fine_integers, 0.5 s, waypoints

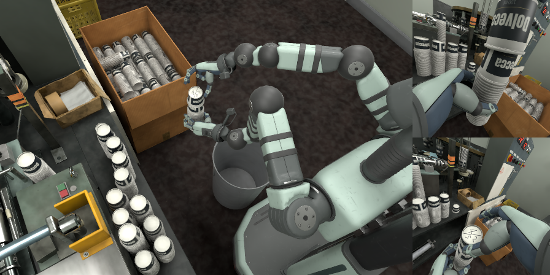R 573 206 921, -13 47 -87, 94 34 4, 67, tips 12 0 104, 20 79 105, 5 80 105, -8 34 55. L 568 205 756, 88 -23 -42, -26 -97 -1, 57, tips 13 -7 105, 21 -79 107, 5 -75 105, -9 -36 47. Camera 28 545 1726, 40 -29 -87, -51 -86 5
57322,20582,92129,-15446,-22314,-4492,6738,1232,-49,10407,2005,7934,10540,521,7964,10499,-848,3355,5533,56847,20512,75618,25182,-3390,16152,5723,1263,-717,10459,2064,-7925,10720,493,-7476,10538,-855,-3623,4674

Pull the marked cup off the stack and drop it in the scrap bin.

57124,20610,91050,-15447,-22316,-4492,6755,1235,-74,10402,2001,7893,10526,518,7971,10494,-852,3352,5456,56845,20511,75624,25170,-3400,16186,4203,1298,-2595,10248,2042,-7447,10813,474,-6188,10348,-851,-3544,4715
